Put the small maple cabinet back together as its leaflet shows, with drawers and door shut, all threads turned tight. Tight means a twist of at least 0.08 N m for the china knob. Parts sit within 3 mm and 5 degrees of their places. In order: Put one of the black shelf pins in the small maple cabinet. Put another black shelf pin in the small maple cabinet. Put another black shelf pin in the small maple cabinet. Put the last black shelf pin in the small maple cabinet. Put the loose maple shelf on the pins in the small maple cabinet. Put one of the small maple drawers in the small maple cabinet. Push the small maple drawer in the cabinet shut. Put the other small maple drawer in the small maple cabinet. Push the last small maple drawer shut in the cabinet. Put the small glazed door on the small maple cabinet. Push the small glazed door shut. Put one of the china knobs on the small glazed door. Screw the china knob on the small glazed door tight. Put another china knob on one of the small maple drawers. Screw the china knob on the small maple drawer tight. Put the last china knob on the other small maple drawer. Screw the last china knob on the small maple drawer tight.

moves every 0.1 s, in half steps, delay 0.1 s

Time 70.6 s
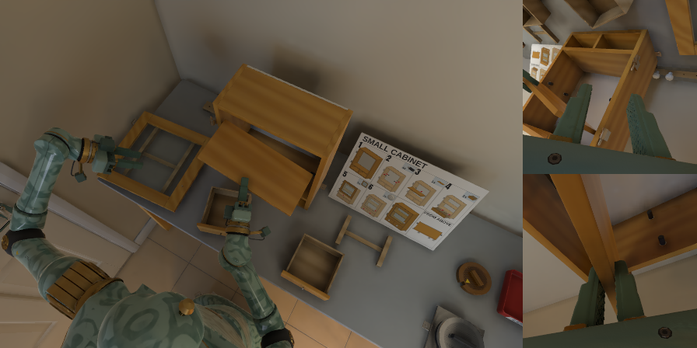C565 R484712347510487599476596515012e507756236 L405714359574565514461525589036e333716299

R532508552499502493500e529478536
R532510552498502491500e529476536
R531514550495500488500
R531518550494500487500
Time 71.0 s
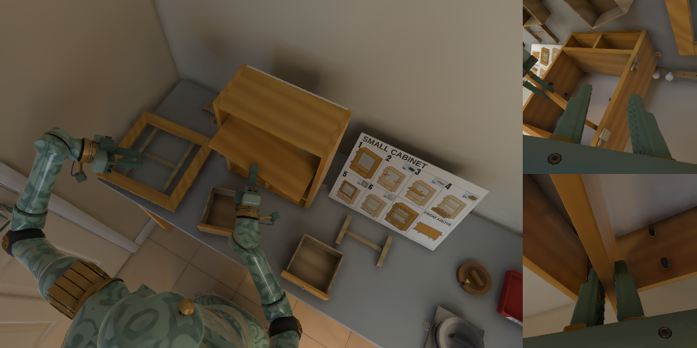C565 R490714359510489599480597513012e513752244 L405714359574565514461525589036e333716299

R531518550495500488500
R528518547495500488500
R527518546495502488500
R523520536494502487500
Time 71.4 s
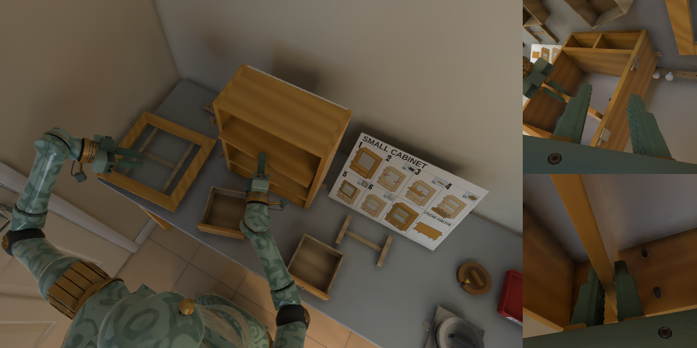C565 R496719370508493599488599508012e518746251 L405714359574565514461525589036e333716299

R518524527495500485500
R510526515496500490500
R505522506
R500512500
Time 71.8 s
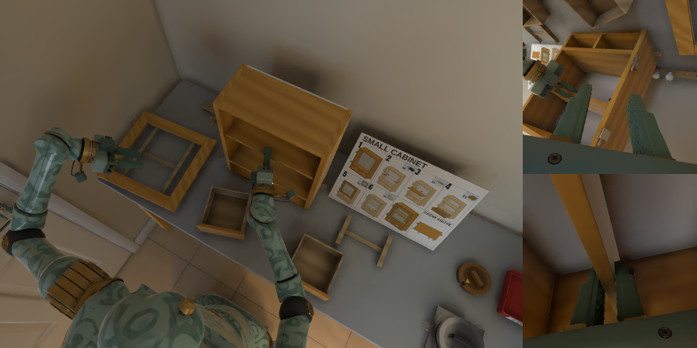C565 R499725377508497600496600503012e519742255 L405714359574565514461525589036e333716299

hold
R500502497500500500500
hold
hold
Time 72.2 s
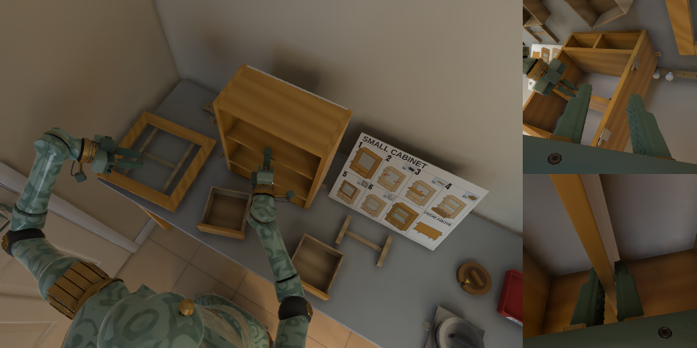C565 R499726378508497600497600503012e519742255 L405714359574565514461525589036e333716299

R500498500502500499500
hold
hold
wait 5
R500498500502500499524 L503502497
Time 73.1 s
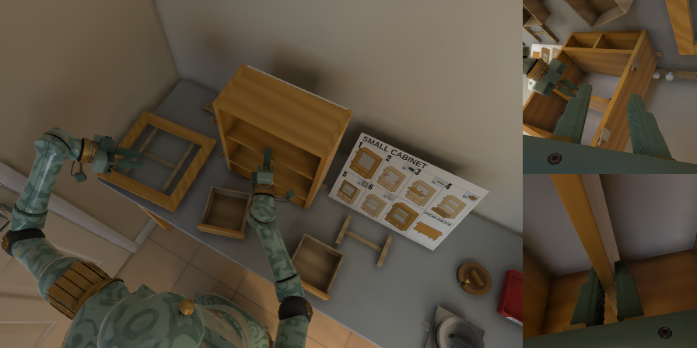C565 R499726378508497600497600503012e519742255 L405714359574565514461525589036e333716299

R499500498500500500500 L518520487501506504500
R499502493498500501500 L533540474504514507500
R498502467 L549558462506520510500
R500502439498500501500 L561572455508522512500
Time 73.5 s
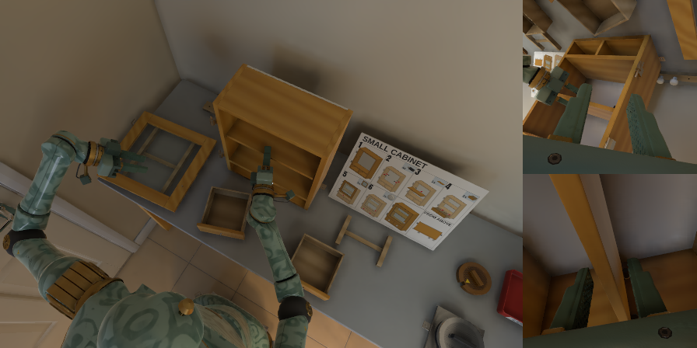C565 R499726377508498600496600503036e519743255 L409719357573567511465523591036e334717299

R510512414491500508500 L566578451507524515500e518526506
R523526398480500517500 L566580451509526516500e523526512
R537540396470500523500 L566580451509526516500e527526516
R548550400464500529500 L567580449507526515500e534532518
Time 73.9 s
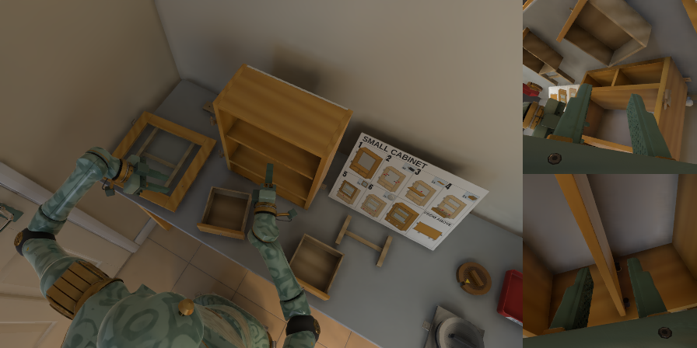C565 R502729360508506599490599495036e526749242 L423735346567574502481514597036e338723300

R552554402459500533500 L567580452507526515500e541540520
R555556402458500534500 L566580454509524516500e551546519
R557558400456498535500e569484427 L563576453510524515500e557550514
R555556399456498535500e573472426 L560570456509524513500e560548508
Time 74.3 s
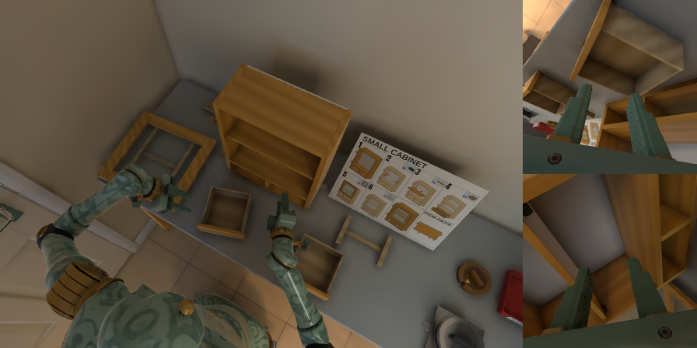C565 R513741338503535594468589467036e537751225 L438753336558582495499507600036e347731305

R553552396455500534500e572462427 L552562463508520512500e558542505
R550552393452498534500 L543552468508518512500e551534504
R545548390451494532500 L532540475506514510500e542526503
R541544385450492528500 L524528482505510509500
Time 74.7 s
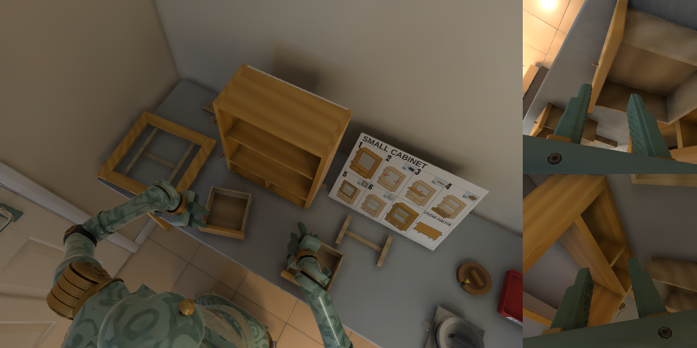C565 R524753316489563577450563441036e553744209 L450767327548587491515501599036e359741306

R537540383449490526500 L515514490504506505500
R530534389450490525500
R525526401455490521500 L499500498
R522520415462490517500
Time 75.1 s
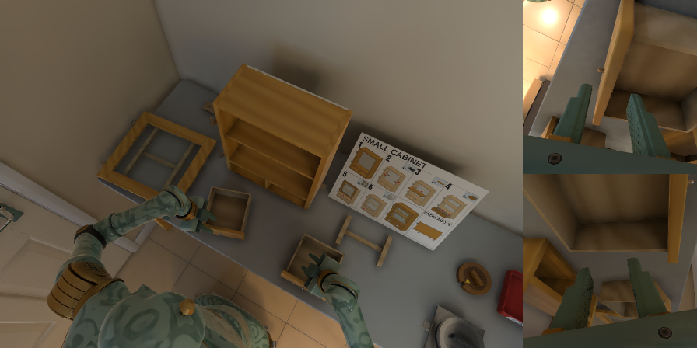C565 R532762292470582549446527420036e565729195 L454771325545589492520499598036e364743306

R517514435469492513500
R513512451477494510500
R508506472487496506500
hold
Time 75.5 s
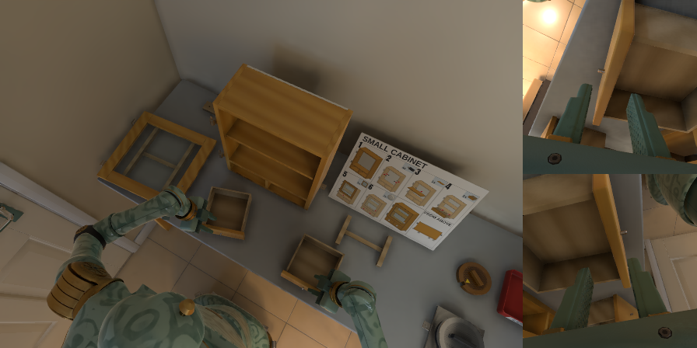C565 R536766277459587527450503413036e569721191 L454771325545589492520499598036e364743306

hold
hold
L509516498
L519532494498500501500
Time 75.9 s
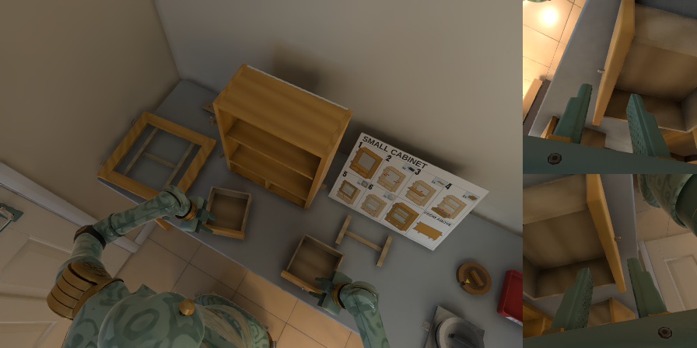C565 R536767276458587524451501413036e570721190 L454771325545589492520499598036e364743306

L522538494
L520536496
L516532494
L510524496
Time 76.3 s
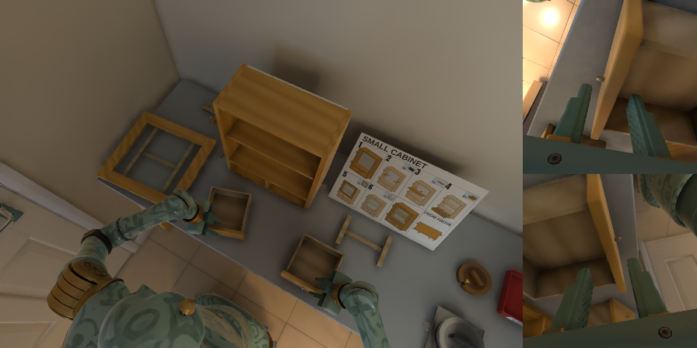C565 R536767276458587524451501413036e570721191 L458779324544589491520500598036e368747303

L506514498
hold
hold
hold
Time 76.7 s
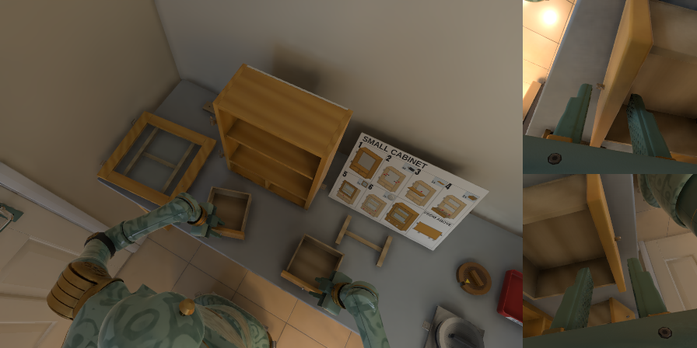C565 R536767276458587524451501413036e570721191 L460782323544589491520500598036e370749302

hold
L500500500500500500464
hold
hold
hold
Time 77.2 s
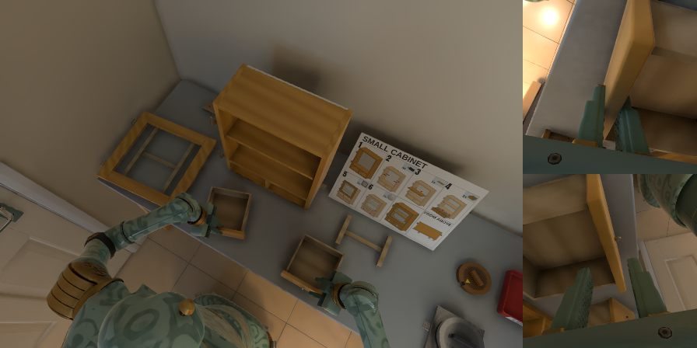C565 R536767276458587524451501413036e570721191 L460782323544589491520500598011e370749302

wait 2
L499496498
L500492500
L500484500e504498505
L500474500e502496509
L500468503502502499500e500490516
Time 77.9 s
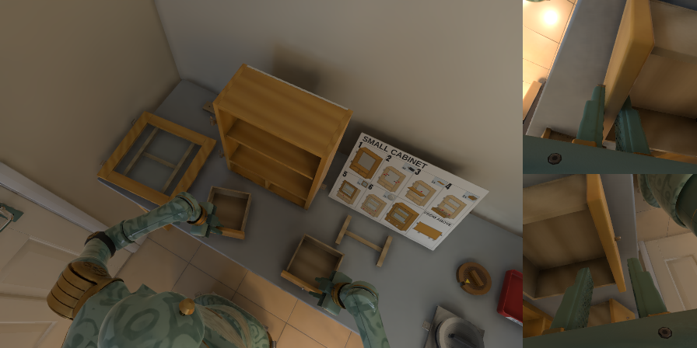C565 R536767276458587524451501413036e570721190 L460781323544589490520501598012e370749302

L499468514502510499500e505484524
L498476528500520500500
L500486543500528500500
L499494551500532500500
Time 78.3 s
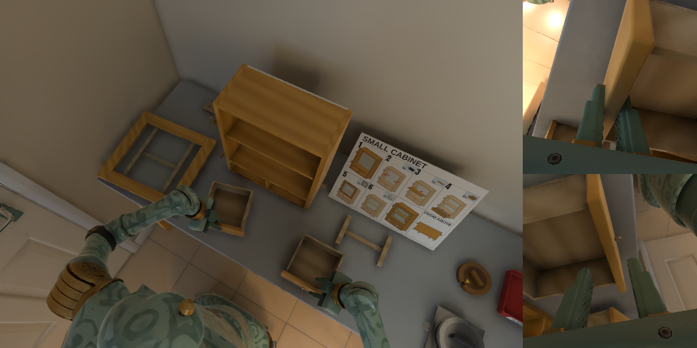C565 R536767276458587525451501413036e569720190 L460775326543589487528501596012e371746308

L499500551502530499500
L498502547502526499500
L494506539501520502500
L495508534501516502500
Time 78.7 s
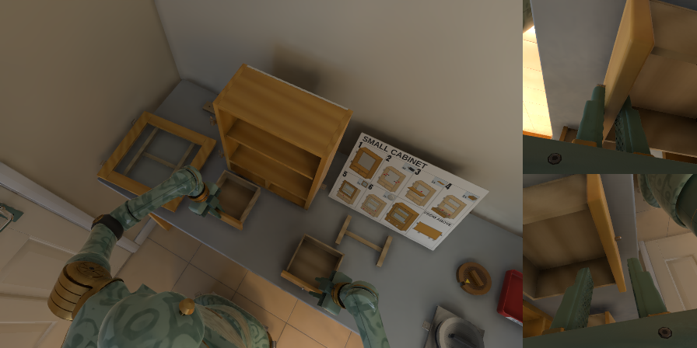C565 R536767276458587524451501413036e569721190 L459775337539589476549502587012e376742315

L496504520
L498500507
L498498501502500499500
hold
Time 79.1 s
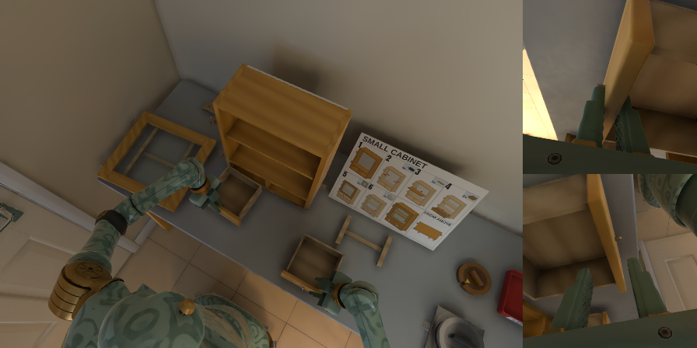C565 R536767276458587524451501413036e569721190 L459777342536590474556502583012e379741317

hold
hold
L501500502
L504500507
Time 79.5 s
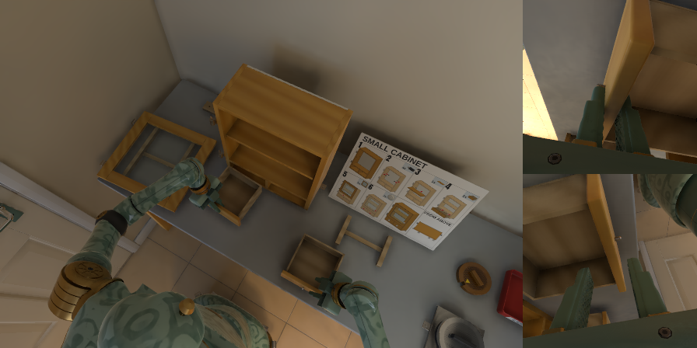C565 R536767276458587524451501413036e569721190 L459777342536590474556502583012e379741317

L505500509
L505498509
L505498509
L505498509
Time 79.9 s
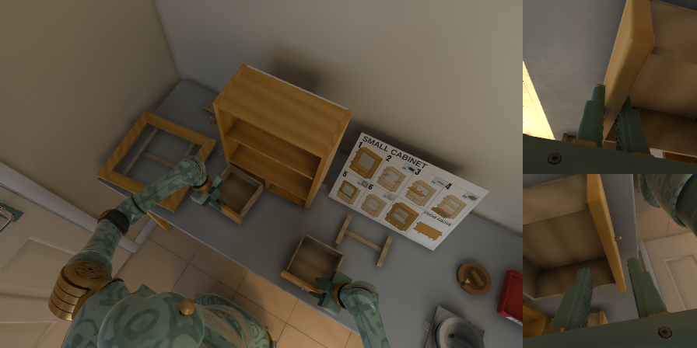C565 R536767276458587524451501413036e569721190 L460777344536590474556502583012e381740318

L504498510
L501498510
L497496508
L495496510
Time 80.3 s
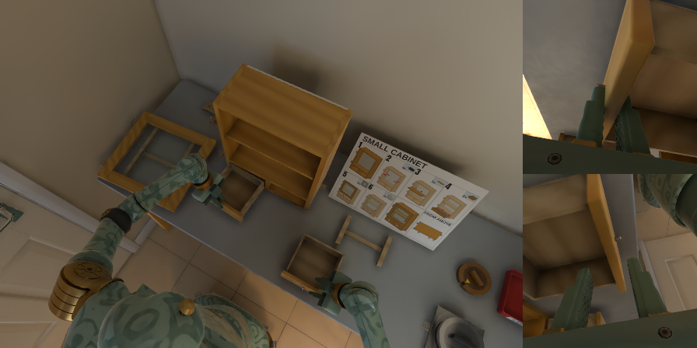C565 R536767276458587524451501413036e569721190 L461778346536590474556502583012e382740319

L499498508
L505500509503498500500
L506498510503496500500
L506498510e513504499
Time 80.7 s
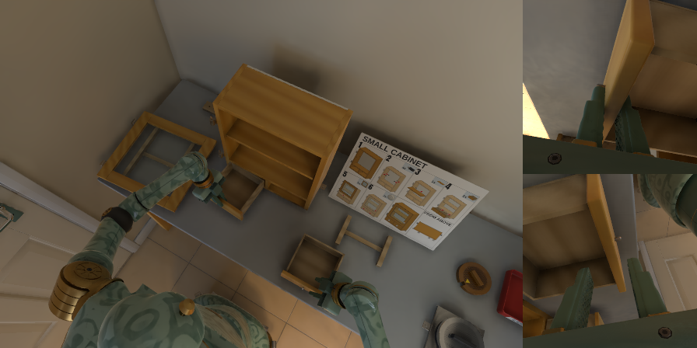C565 R536767276458587524451501413036e569721190 L461778348536590474556502583012e383740320

L505498509502496499500
L504498505
hold
hold
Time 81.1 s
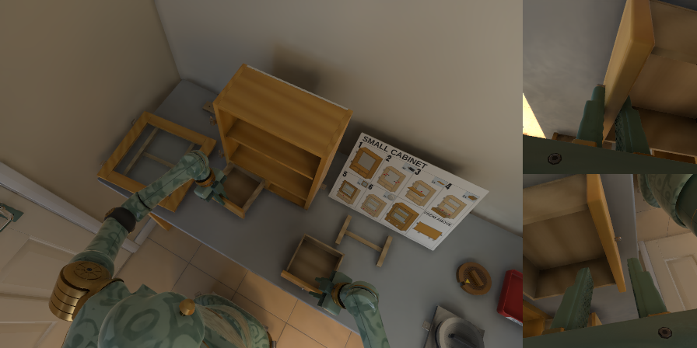C565 R536767276458587524451501413036e569721190 L462778349536590474555501583012e385740320

L500498503
L512498514503494500500
L526498527503492500500
L533498538502492499500
L534498545502492499500
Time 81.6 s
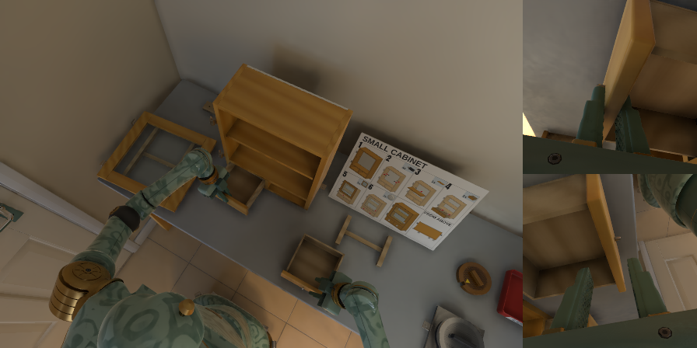C565 R536767276458587524451501413036e569721190 L466778353537590476552501585012e389740321

L531500545
L527500543
L522498537
L516498531
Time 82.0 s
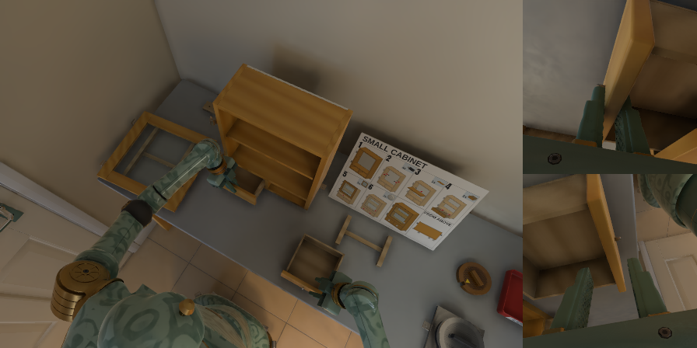C565 R536767276458587524451501413036e569721191 L473778362537590477550501587012e399736324

L510498518
L502498506
hold
hold
L499500498500498500514
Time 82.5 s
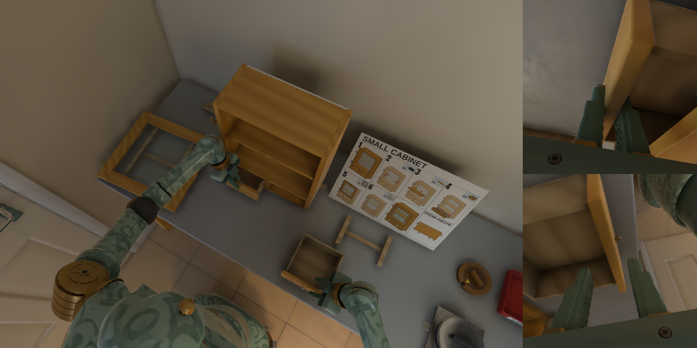C565 R536767276458587524451501413036e569721190 L475778365537590477550501586012e403734326

hold
hold
hold
L498496501
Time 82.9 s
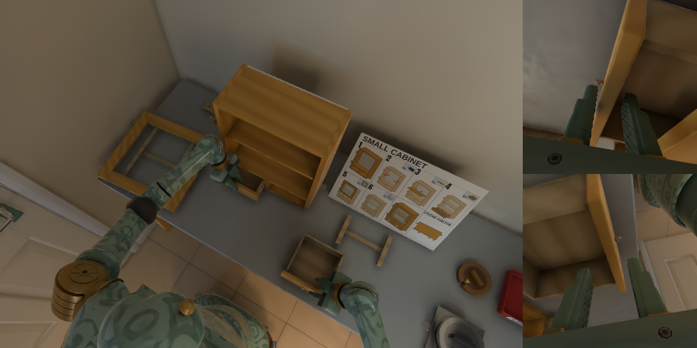C565 R536767276458587524451501413036e569721190 L475779365538590478550501587026e403734326

L491478505
L484460509
L478448508502500499500
L477448504505500496500
